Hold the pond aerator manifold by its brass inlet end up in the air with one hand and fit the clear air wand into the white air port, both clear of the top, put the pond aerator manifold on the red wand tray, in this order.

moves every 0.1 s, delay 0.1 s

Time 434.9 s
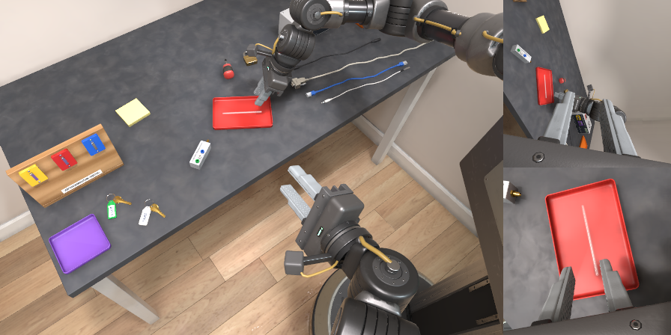C559 R506702429458591498495500600030e594641444 L516630323453524585524411538030e528654219

L496496514508491484500
L497496514507492485500
L497496514507492485500e484469515
L497496512507492486500e483464510
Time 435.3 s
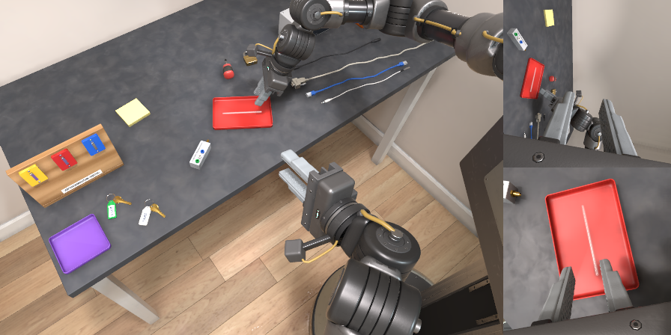C559 R506702429458591498495500600030e594641444 L514628330448526582499404529030e523646227

L497497510506493488500e485463506
L498498507504496491500e490471504
L499499504502498495500e495483503
L500500501501499497500
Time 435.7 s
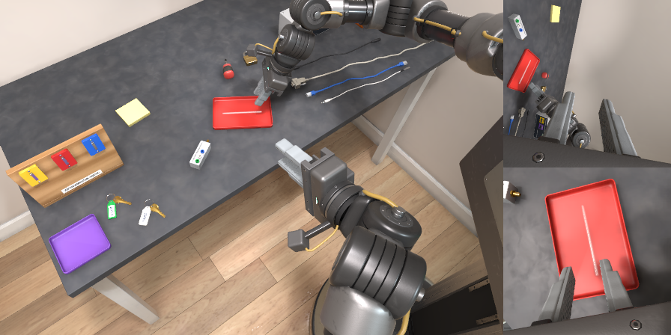C559 R506702429458591498495500600030e594641444 L513627334446528579482404521030e517633230

hold
L500500500
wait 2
R500504500500500500492
R499509501
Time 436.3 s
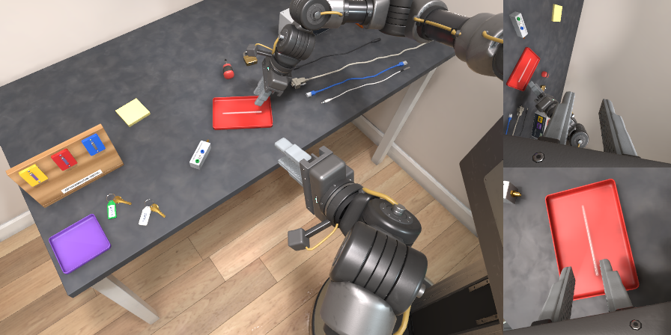C559 R506702429458591498495500600030e594641444 L513627334446528579480404521030e516631231

R497517502
R495523502
R495527502
R496526502
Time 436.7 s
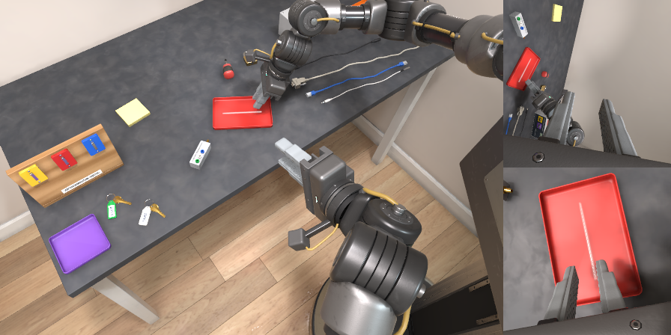C559 R505708430458591497495500600022e593644442 L513627334446528579480404521030e516631231

R496522502
R497515501
R498509500
R499504500
